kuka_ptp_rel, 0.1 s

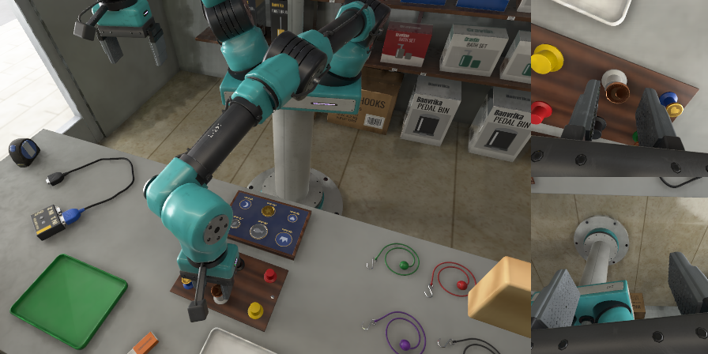R joints -13 11 114 -22 62 25, 494 -270 316, 0 0 -100, 0 -100 0, 94. L joints -21 82 30 -23 69 28, 848 -39 49, 13 0 -99, -1 -100 0, 40. Camera 1085 135 641, -65 -16 -74, -19 98 -5

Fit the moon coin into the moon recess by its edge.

L: PTP_REL {A1 0.03, A2 0.15, A3 -0.06, A4 -0.02, A5 -0.09, A6 0.01}
